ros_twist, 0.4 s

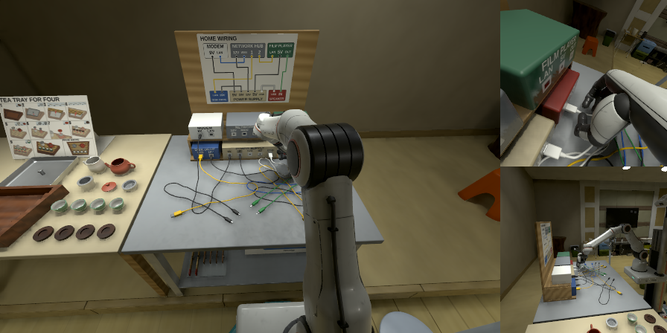R 751 -64 40, 31 -1 -95, -1 -100 0, 2, tips 24 49 155, 25 85 157, 9 61 103, -14 58 90, -30 54 81. Base. Head -2 42. Camera 26 154 651, 74 -3 -67, -3 -100 0

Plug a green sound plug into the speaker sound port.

twist: {linear: {x: -0.124, y: 0.001, z: 0.053}, angular: {x: 0.00, y: 0.00, z: 0.24}}
gripper: {position: 0.010}
thumb: {thumb_x: 0.000, thumb_y: -0.013, thumb_z: -0.002}
index: {index_x: -0.002, index_y: 0.011, index_z: -0.002}
middle: {middle_x: -0.001, middle_y: 0.002, middle_z: 0.003}
ring: {ring_x: 0.000, ring_y: 0.000, ring_z: 0.003}
little: {little_x: -0.001, little_y: 0.000, little_z: 0.006}
cmd_vel: {linear: {x: -0.001, y: 0.000}, angular: {z: 0.000}}
head: {pan: 0.00, tilt: 0.00}
